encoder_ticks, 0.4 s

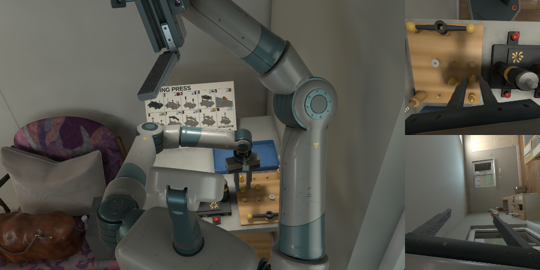R joints 144 -9 -47 62 51 87 53, -2 -6 1904, -93 -35 9, 1 -25 -97, 128. L joints 78 30 -92 92 -101 82 105, 634 145 902, 0 0 -100, -67 74 0, 36. Torso joints 780. Base. Camera -316 -307 2119, 63 41 -66, 49 -87 -7
3687,1948,1511,2758,2629,3035,2656,128,2935,2390,1001,3096,897,2984,3244,36,780,0,0,2048

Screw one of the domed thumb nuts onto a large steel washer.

3687,1948,1511,2758,2629,3035,2656,128,2927,2388,998,3091,890,2977,3242,36,780,0,0,2048
